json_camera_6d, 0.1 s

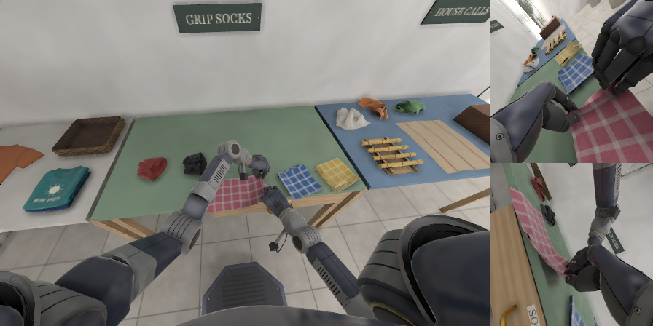R 96 138 694, -1 -11 99, -70 -71 -8, 0, tips 13 41 125, 22 51 126, 1 50 127, -13 47 122, -28 49 109. L 76 61 760, 10 59 80, -97 25 -6, 0, tips 15 -37 124, 21 -51 126, 9 -51 127, -12 -47 122, -28 -49 110. Base. Camera 1491, 0 -61 -79
{"right": {"position": [0.096, 0.138, 0.694], "rotation": [-0.718, 0.693, 0.070, -0.696, -0.713, -0.081], "gripper": 0.000, "thumb": [0.013, 0.041, 0.125], "index": [0.022, 0.051, 0.126], "middle": [0.001, 0.050, 0.127], "ring": [-0.013, 0.047, 0.122], "little": [-0.028, 0.049, 0.109]}, "left": {"position": [0.076, 0.061, 0.760], "rotation": [0.234, 0.767, -0.598, -0.967, 0.247, -0.063], "gripper": 0.000, "thumb": [0.015, -0.037, 0.124], "index": [0.021, -0.051, 0.126], "middle": [0.009, -0.051, 0.127], "ring": [-0.012, -0.047, 0.122], "little": [-0.028, -0.049, 0.110]}, "base": [0.000, 0.000, 0.000]}

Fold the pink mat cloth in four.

{"right": {"position": [0.111, 0.143, 0.702], "rotation": [-0.717, 0.694, 0.071, -0.697, -0.713, -0.078], "gripper": 0.000, "thumb": [0.019, 0.075, 0.107], "index": [0.019, 0.031, 0.117], "middle": [0.006, 0.038, 0.120], "ring": [-0.013, 0.048, 0.122], "little": [-0.028, 0.050, 0.109]}, "left": {"position": [0.090, 0.065, 0.769], "rotation": [0.235, 0.768, -0.596, -0.967, 0.248, -0.061], "gripper": 0.000, "thumb": [0.019, -0.070, 0.109], "index": [0.019, -0.031, 0.117], "middle": [0.005, -0.038, 0.120], "ring": [-0.012, -0.047, 0.122], "little": [-0.028, -0.049, 0.110]}, "base": [0.000, 0.000, 0.000]}
